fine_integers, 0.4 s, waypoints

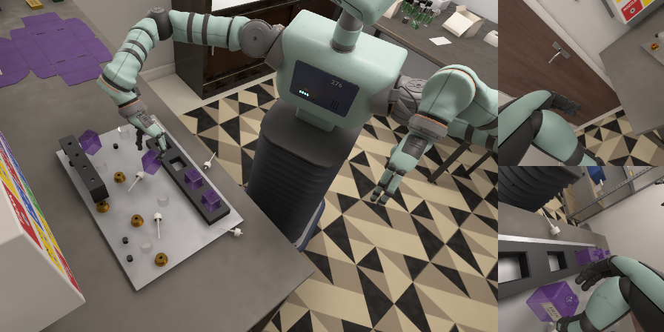R 487 -331 89, 26 3 -97, -12 99 0, 49, tips 12 9 105, 20 70 105, 5 70 105. L 413 227 311, 0 0 -100, -100 0 0, 81, tips 13 10 103, 18 -89 104, 3 -90 105. Base. Camera 905 119 784, -60 -22 -77, -49 86 14
48702,-33128,8927,-1750,28732,250,4885,1219,857,10450,1972,7005,10547,513,6997,10526,41302,22682,31086,22217,-22208,44,8060,1274,1034,10331,1782,-8907,10424,344,-8958,10523,0,0,0

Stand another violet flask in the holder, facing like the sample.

48769,-33095,6455,-1743,28730,236,4888,1227,867,10452,1968,7000,10550,510,7003,10521,41333,22678,31079,22217,-22207,39,8060,1274,1034,10331,1782,-8907,10424,344,-8958,10523,16,10,2
